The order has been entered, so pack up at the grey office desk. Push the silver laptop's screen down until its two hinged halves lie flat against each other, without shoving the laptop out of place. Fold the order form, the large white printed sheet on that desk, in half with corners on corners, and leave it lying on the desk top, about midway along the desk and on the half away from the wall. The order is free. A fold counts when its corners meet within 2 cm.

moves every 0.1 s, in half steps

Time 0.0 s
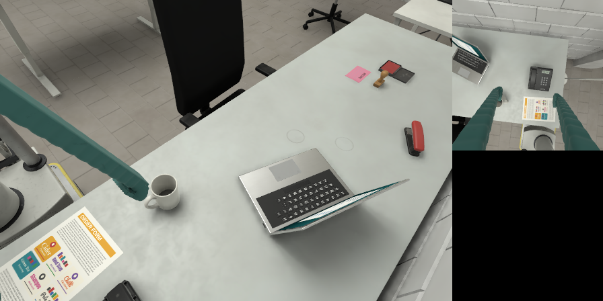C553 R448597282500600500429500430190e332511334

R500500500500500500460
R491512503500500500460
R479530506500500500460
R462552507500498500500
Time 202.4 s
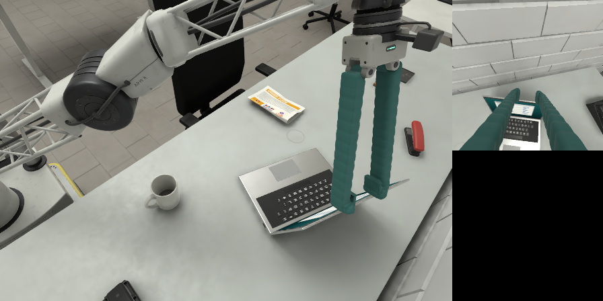C553 R574621313519589458409500458060e442590355

hold
hold
hold
hold
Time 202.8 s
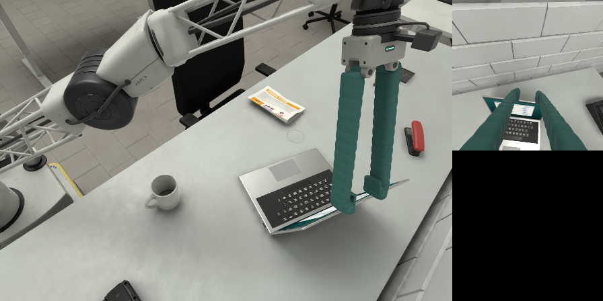C553 R575621313519588457409499459060e442590356

R509518488e486478492
R513540478
R515558471
R516564473
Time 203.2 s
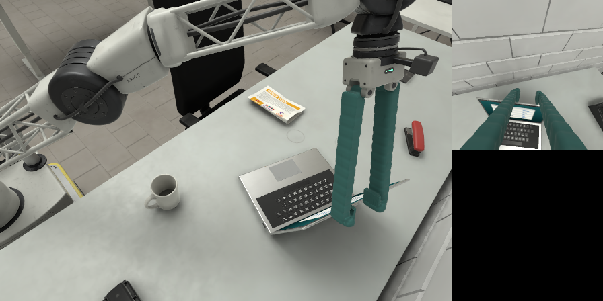C553 R577630308518588456409498459060e439584354

R517568470
R512562474
R501548497
R490530525
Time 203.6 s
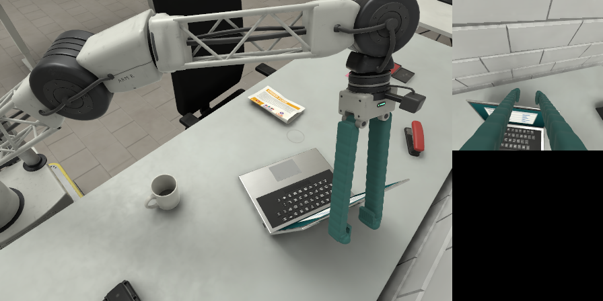C553 R578643306518588456409498459060e435579352

R478504551
R471488560
R467490572
R464492577
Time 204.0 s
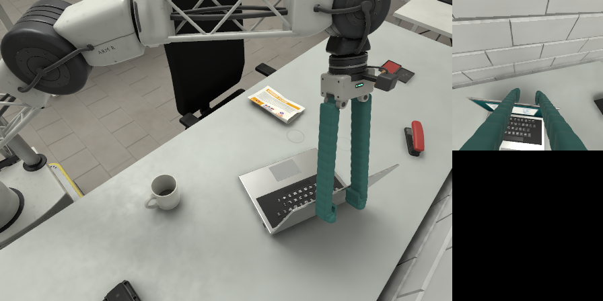C553 R574641316519588457409500459060e427568357

R463496580
R463502580503500501500
R462510578505500502500
R464516577508500504500
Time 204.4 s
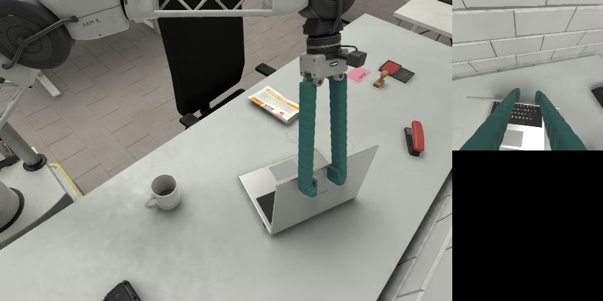C553 R565642335519589458409500459060e419560365

R465522574508500505500
R467530574510500505500
R466536570513500506500
R466542566513500506500
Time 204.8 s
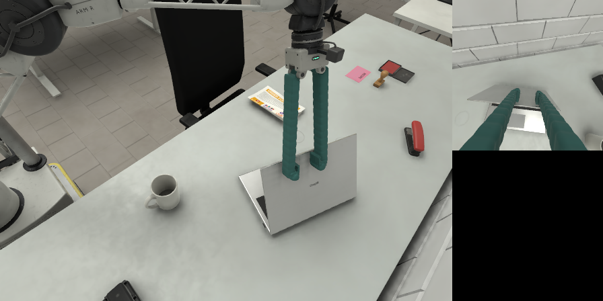C553 R560648348517591462409500459060e415556370

R470550562513500506500
R473558559513500506500
R475562549513498506500
R477568542513500506500
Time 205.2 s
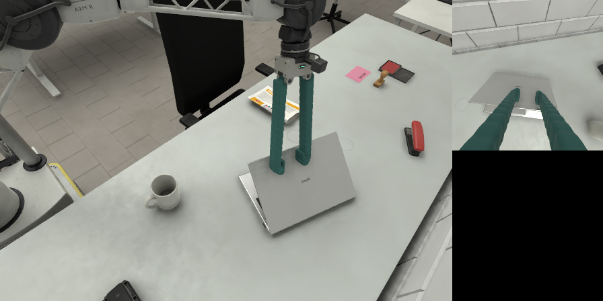C553 R553661361513594470409500459060e413555372

R483566534513500506500
R487564528510500505500
R490556521510500503500
R492550514508500504500
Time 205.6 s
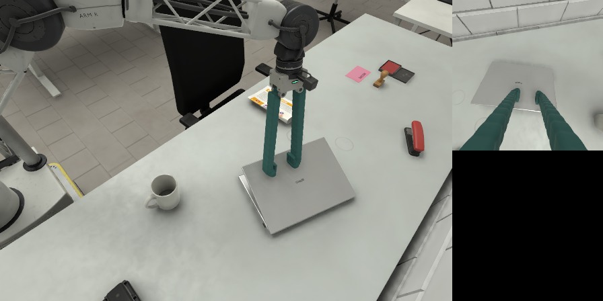C553 R551673367511596475409500459060e413556372

R495542508508500504500
R496538506
R495530504505500502500
R498528505505500502500
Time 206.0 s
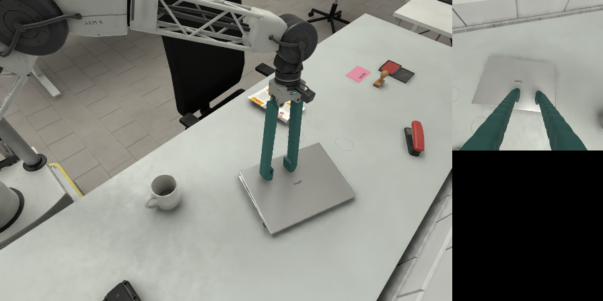C553 R550682368509597479409499459060e415557372

R499524503505500502500
R499516503
R498510501
R498508501
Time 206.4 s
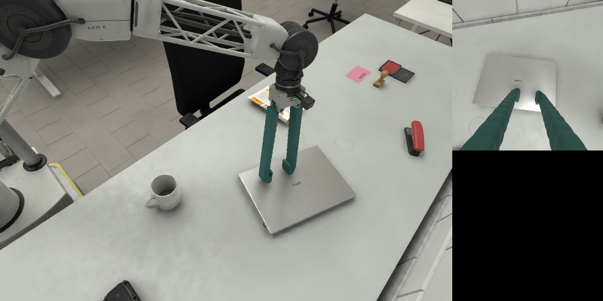C553 R550685369508598480409499459060e416558371

R500506500
R500506500
R500506500
hold
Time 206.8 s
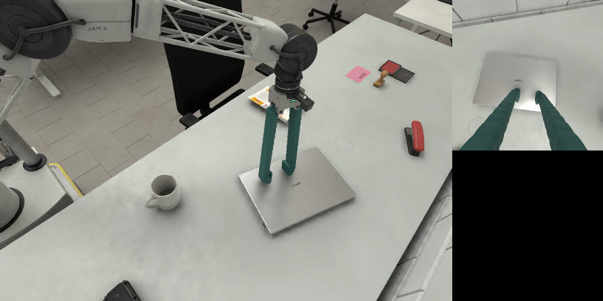C553 R550686369508598480409499459060e417559371

R500502500
hold
hold
R500476500
R503452501502498499506
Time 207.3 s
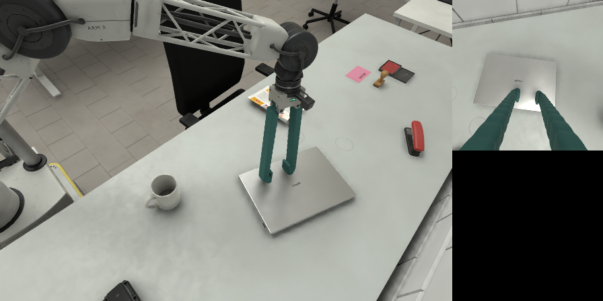C553 R550684369508598481409500459060e416558371

R519440510508490497500
R535452521513480495500
R548472527519474493500
R551488530521472492500
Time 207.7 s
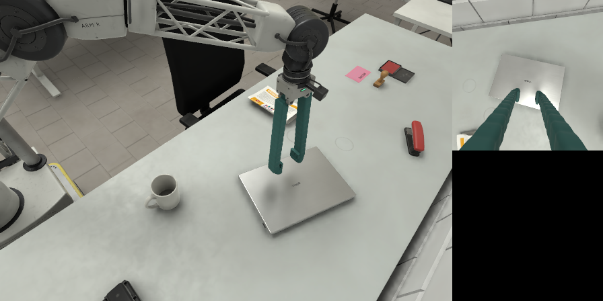C553 R558675373514599492416507447060e416558368

R553500529522472490500
R552504532522472490500
R553500529522472490500
R554504531522470490500
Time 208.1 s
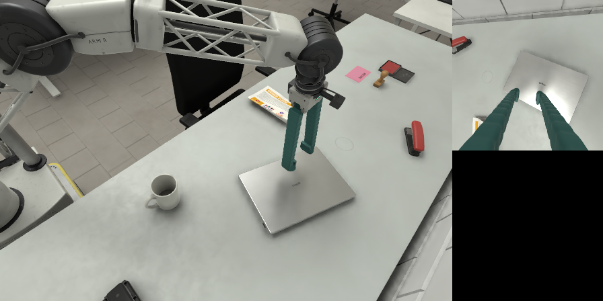C553 R567676379518598507427518434066e420561362

R554502531522470490500
R553500529524472489500
R554504531524472489500
R551502530524472489500
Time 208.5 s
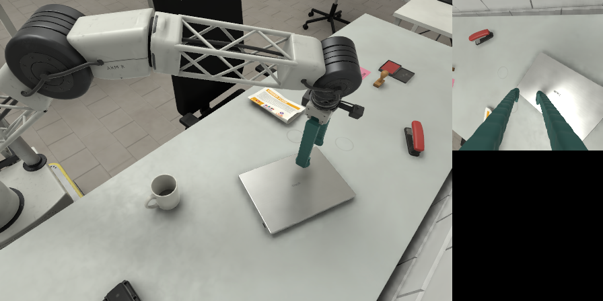C553 R580676386521594527445534423066e428570356

R546502528521474492500
R539502524519478493500
R528502518514486493500
R516500509509492495500
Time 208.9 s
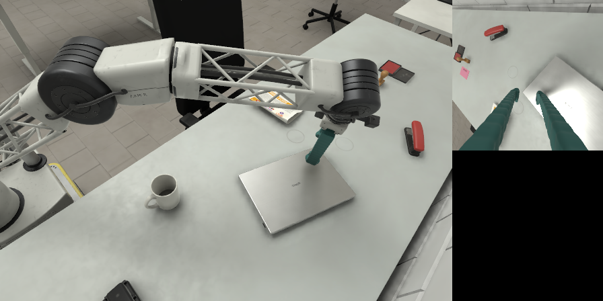C553 R587676391520590538458544421066e437581351

R506498504506496498500
R503502501
hold
hold
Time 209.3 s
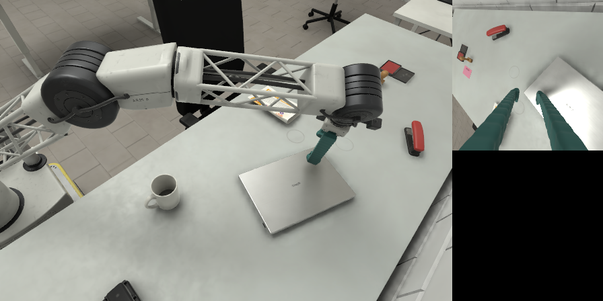C553 R588677391520589540459545421066e438583350

hold
R503496526501502497500
R506494557501506497500
R510492590502510499500
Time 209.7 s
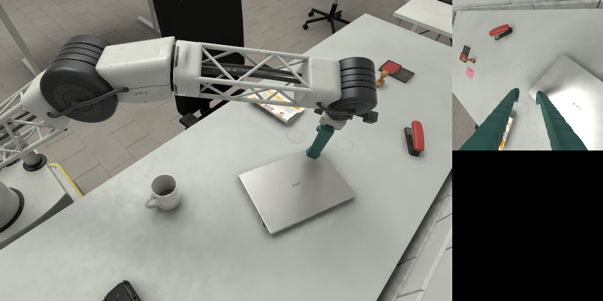C553 R589676399522589540457546422066e437582353

R514492603502512499500
R516492613501514497500
R517490615501514497500
R515488616503514497500
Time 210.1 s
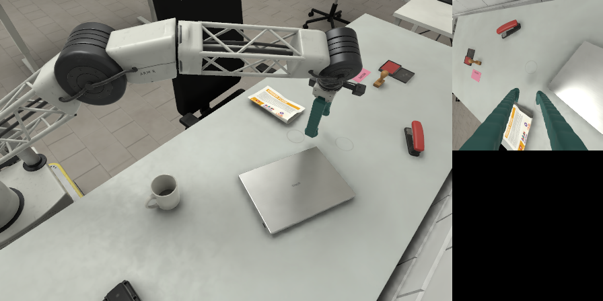C553 R592674422526589539450546427066e437582366

R517492615503514497500
R514486614505514496500
R515490612505512496500
R510496598503510497500
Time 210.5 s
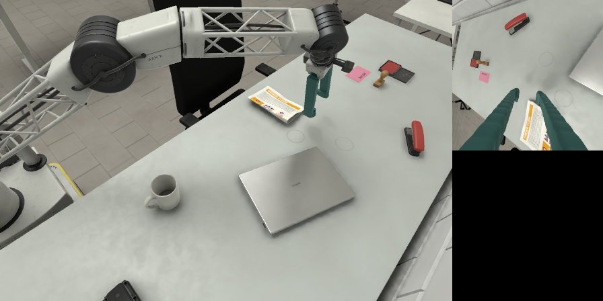C553 R595672445531588537444548433066e437585379

R506506587503508497500
R500516577
R493524569502502499500
R490528555502502499500
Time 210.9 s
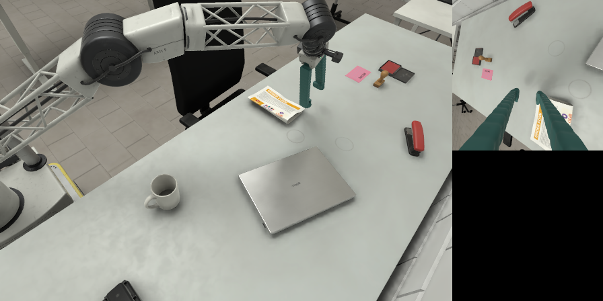C553 R595677461532587537442549435066e437589389

R491526544
R492520524
R495522510
R496518501
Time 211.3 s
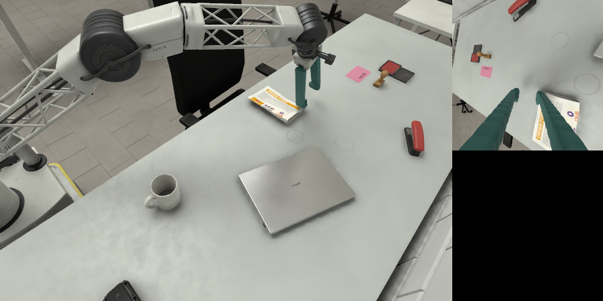C553 R594682466533587537442549435066e435588392

R497514499
R497512497
R496510495
R496508495
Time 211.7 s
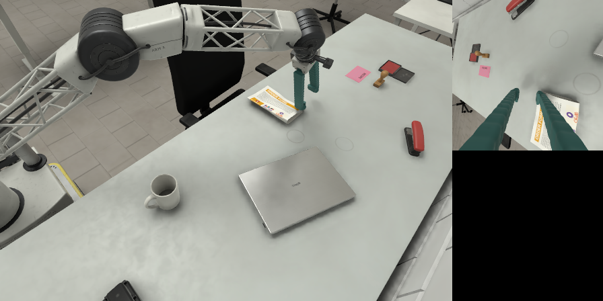C553 R593684465533587537442550435066e435587392

R496506495
R496508495
R496508495
hold
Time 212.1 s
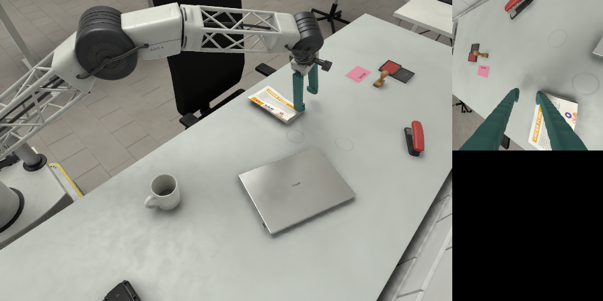C553 R593686464533587537442550435066e434586391

hold
R500498500
hold
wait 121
R498496501
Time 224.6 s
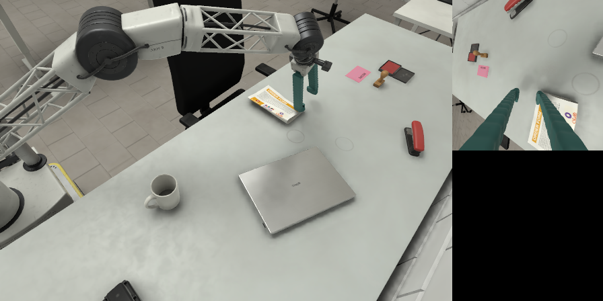C553 R593686464533587537442550435066e434586391

R498494501
R499490498
R499490498
R499490498
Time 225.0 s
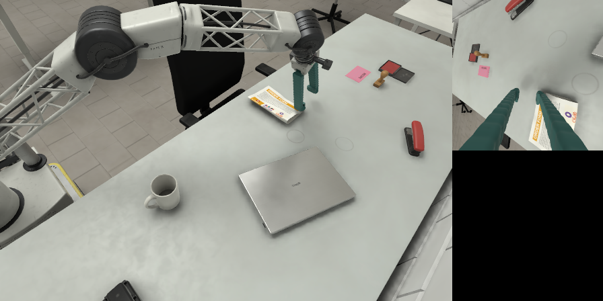C553 R593685464533587537442550435066e434586391

R498492501
R500492500
R500492500
R499492498
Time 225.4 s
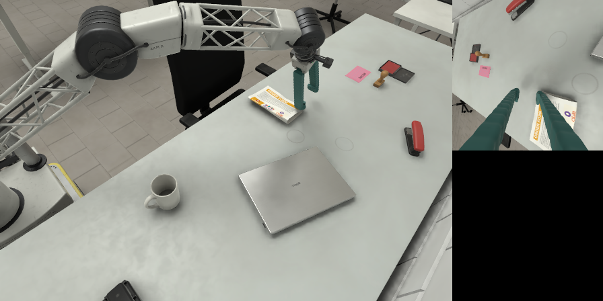C553 R593683464533587537442549435066e434586391

R499490498
R499482498
R499474498
R500464489500498500500
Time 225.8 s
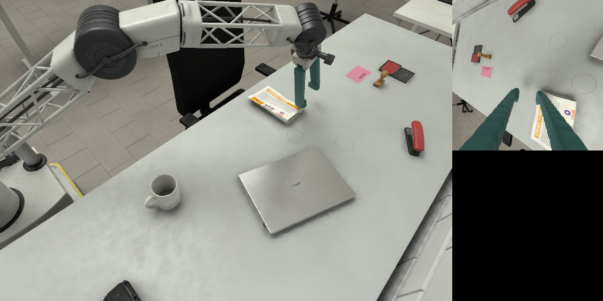C553 R593679464533587537442550435066e434585391

R504462475500494500500
R510476447502490499500
R517496424502486499500
R520506403504482499500
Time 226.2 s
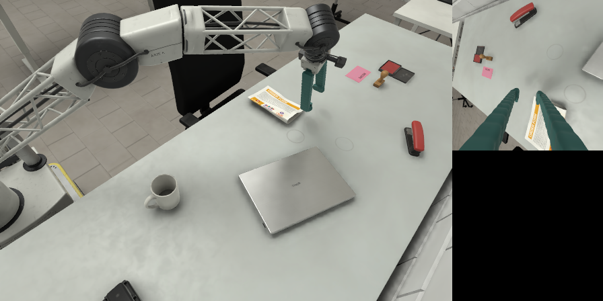C553 R595676452530587540448550431066e437587385

R523510394504480499500
R524506385504478499500
R523510387502478499500
R523512394503480501500
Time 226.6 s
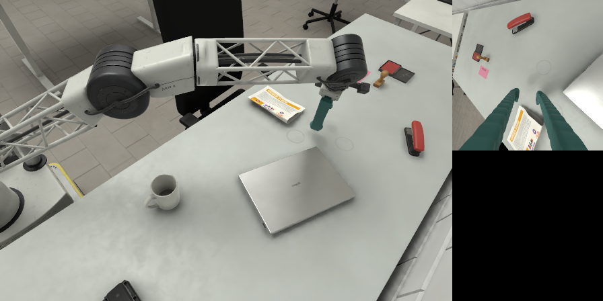C553 R600678429525586546459552425066e445596370

R521508405502482499500
R514508427502486499500
R506502453502490499500
R503502478
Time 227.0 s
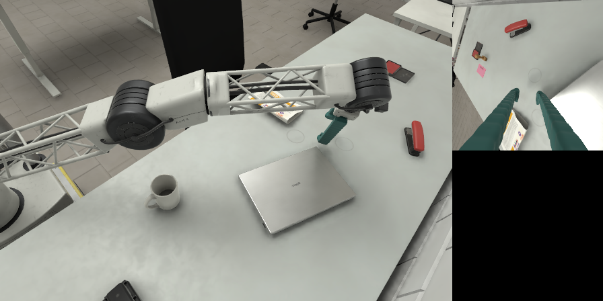C553 R602678416521585548466553422066e453612359

hold
hold
hold
hold
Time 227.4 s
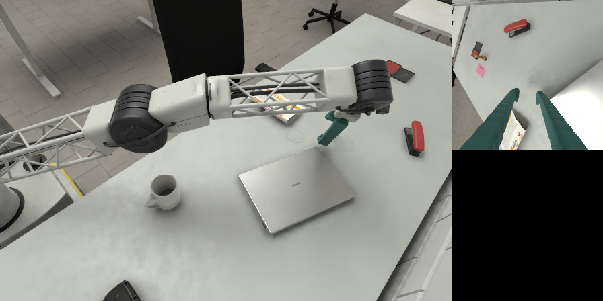C553 R603679415521585549466553422066e454614359

R491496512497502499506
R483494523496506499500
R475488530493508498500
R470492534489510498500
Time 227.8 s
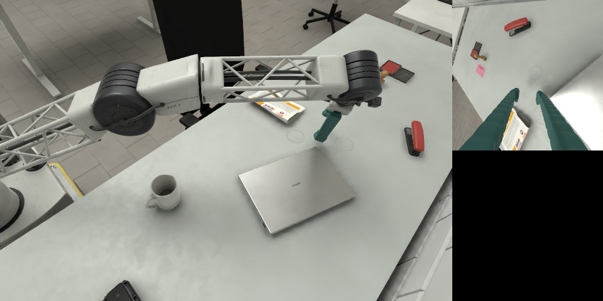C553 R599679420523586545464551422068e449602362

R460488547486514497500
R453484553483516495500
R445486565481518494500
R438486576479522495500
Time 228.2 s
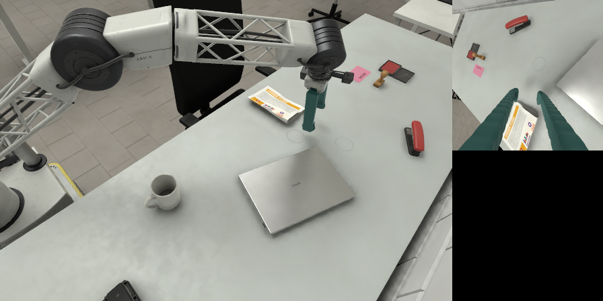C553 R590677432530589534456545422072e433579373

R434480582477524496500
R435482579477522496500
R444488567480518497500
R457492552482516498500
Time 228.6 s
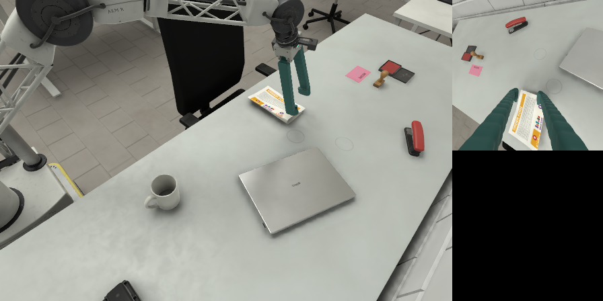C553 R578674446537591518447537424072e417564390

R472508534486512503500
R482526520488508507500
R489534504488504509500
R491530499492502507500
